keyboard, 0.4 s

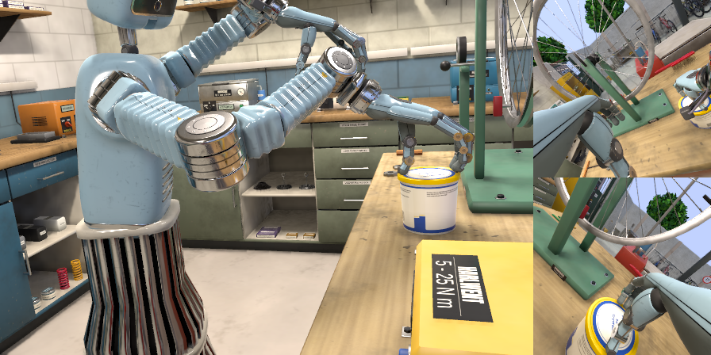R 280 211 896, 3 100 0, 99 -3 -14, 74, tips 16 43 128, 25 134 127, 7 135 127, -11 135 122, -28 138 106. L 135 31 1110, 0 100 0, -100 0 -3, 108, tips 16 -23 126, 25 -155 127, 6 -155 127, -11 -156 122, -28 -156 103. Camera 331, -2 23 97, 100 9 0

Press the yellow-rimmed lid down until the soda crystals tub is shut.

R> d2 r12 x1
